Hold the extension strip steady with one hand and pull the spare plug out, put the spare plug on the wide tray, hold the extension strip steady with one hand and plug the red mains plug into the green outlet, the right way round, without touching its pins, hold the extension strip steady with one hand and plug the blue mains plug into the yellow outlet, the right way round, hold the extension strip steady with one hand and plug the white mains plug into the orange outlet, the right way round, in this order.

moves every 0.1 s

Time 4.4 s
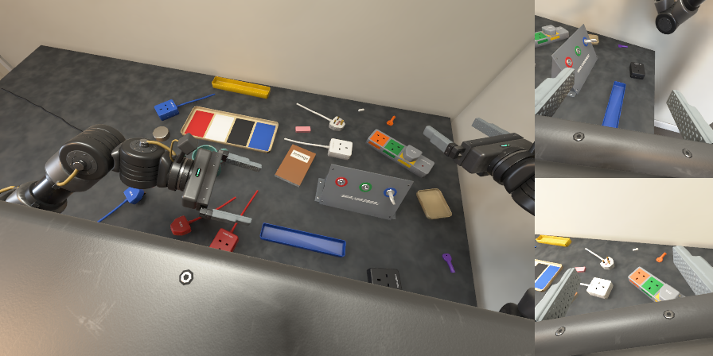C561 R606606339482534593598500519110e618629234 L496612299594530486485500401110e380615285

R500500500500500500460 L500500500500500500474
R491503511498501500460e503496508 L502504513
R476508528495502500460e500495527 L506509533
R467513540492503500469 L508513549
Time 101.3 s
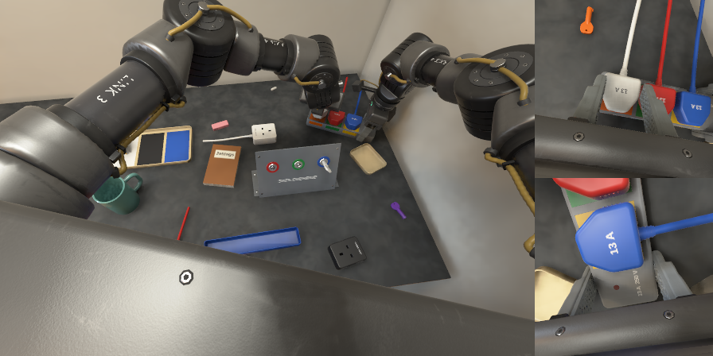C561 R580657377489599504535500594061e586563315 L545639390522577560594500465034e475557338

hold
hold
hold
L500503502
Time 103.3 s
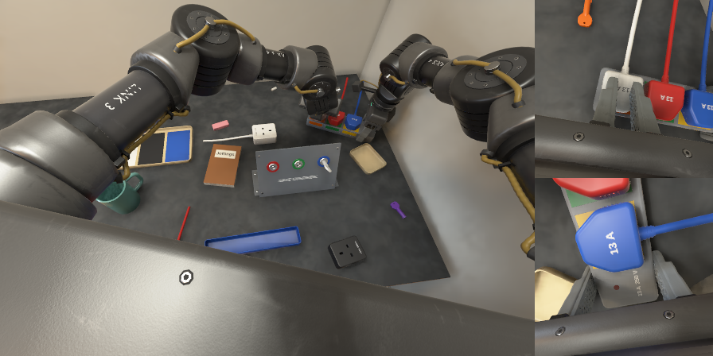C561 R580657377489599504536500593061e586564316 L546645391522577560594500465016e477562339

hold
R500505499 L500511502498500500500
R500502499500499500510 L500502502500500500500e499497501
R500501499 L500500502e502495500
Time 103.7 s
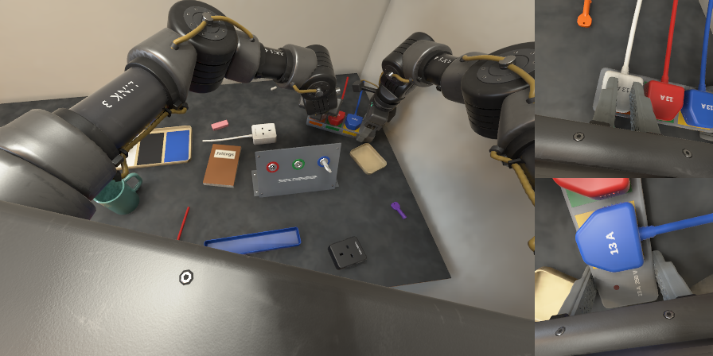C561 R579657376489599504536500593061e588561314 L545644390523576560594500465016e476560337

hold
hold
R499499500 L500499499
R499494500 L499492499
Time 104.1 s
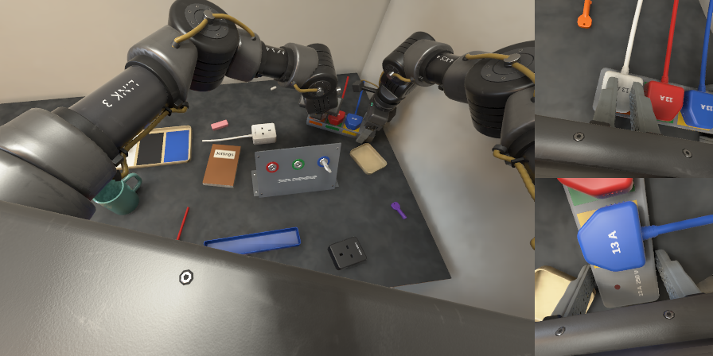C561 R579657375489599504535500594071e588561314 L545644390523577560594500465016e476559337

R499487500 L497482500500500500540
R499482500 L488474497500500500540
R497479500 L478469493500500500540
R494473500 L468466491500500500540
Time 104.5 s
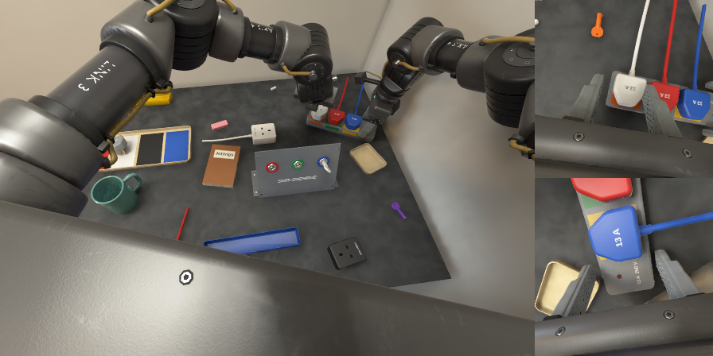C561 R578650376489599504535500594071e590555314 L540634389522577560594500465047e469552340

R490467500500500500529 L462464490500500500540
R485462499 L460463490500500500538
R481458498 L463466489
R478456498 L476479493
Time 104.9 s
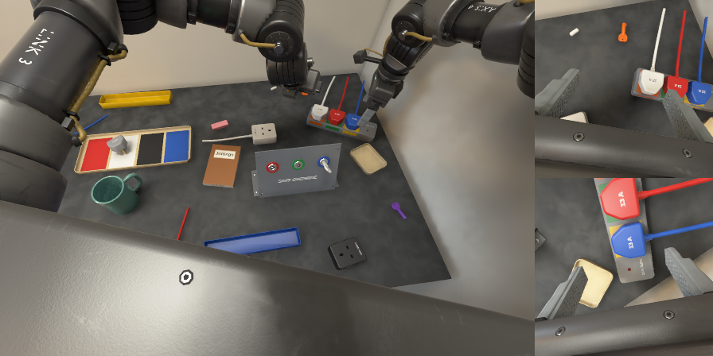C562 R573634375489599504535500594092e592543314 L525619384523576560593500465100e453539344

R479460498e495476499 L490492497
R487476498
L501501501
hold
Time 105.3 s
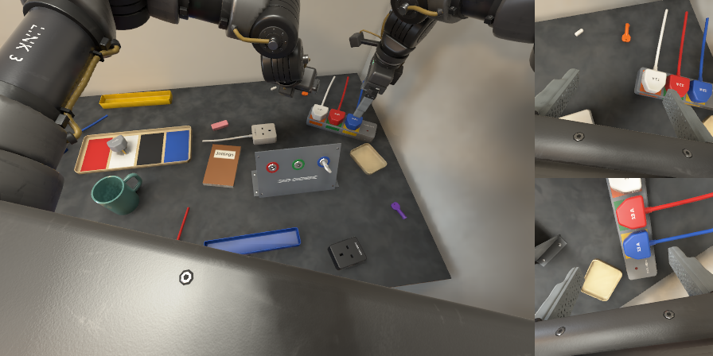C562 R567623375489599504535500594100e590536313 L522617384523577560594500465100e450538344

hold
hold
hold
L500499499
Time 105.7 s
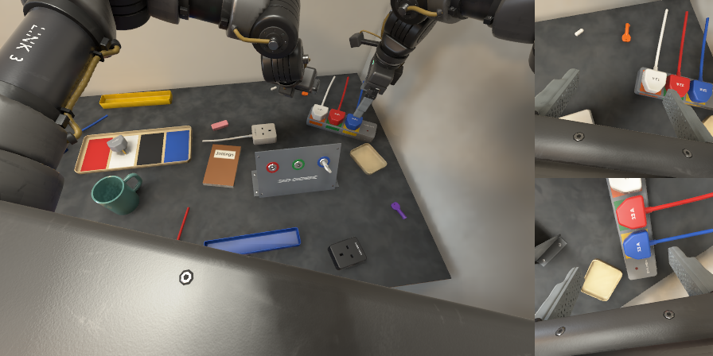C561 R567623375489599504535500594100e591536314 L522617384523577560594500465100e450538344

R499500500 L499499498
hold
hold
hold
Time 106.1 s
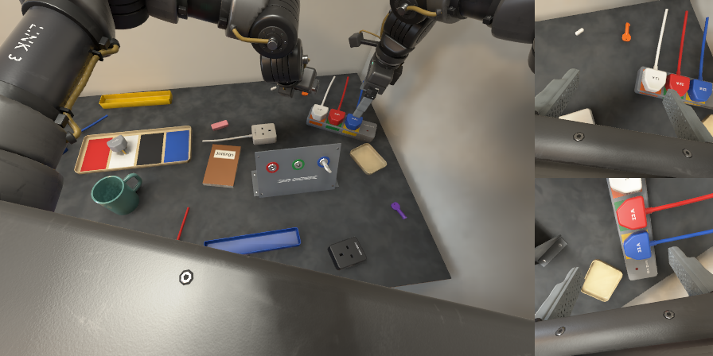C561 R567623375489599504535500594100e590536314 L522616383523577560594500465100e450537344

hold
hold
hold
hold
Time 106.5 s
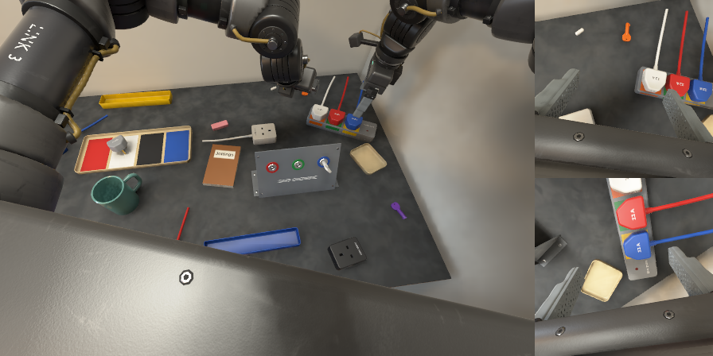C561 R567623375489599504535500594100e590536314 L522617383523577560594500465100e450537344

hold
hold
hold
hold
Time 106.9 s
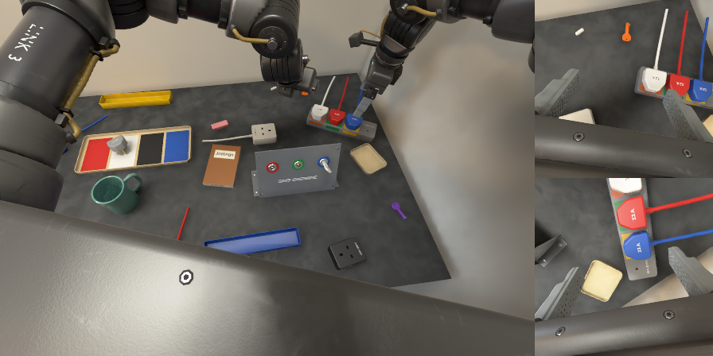C561 R567623375489599504535500594100e590536314 L522617383523577560594500465100e450538344

done
